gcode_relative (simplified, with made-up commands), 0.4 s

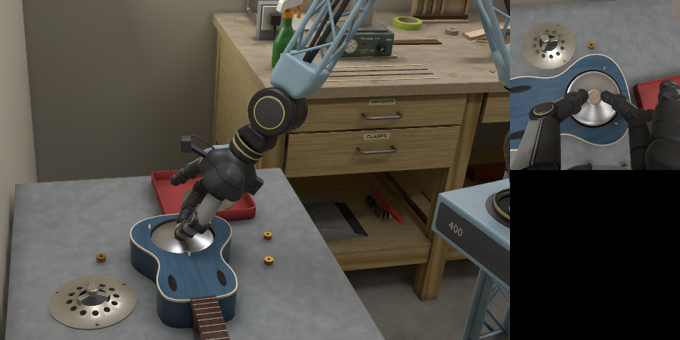R 593 -299 85, 48 -26 -84, -42 -91 5, 21, tips 0 -24 176, 30 114 166, 0 20 178, -30 108 169. Camera 1017 730 780, -42 -78 -46, -89 45 7

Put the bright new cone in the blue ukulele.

G91 G1 X-0.8 Y0.1 Z-9.9 A0.0 B0.0 C0.0 S6.0
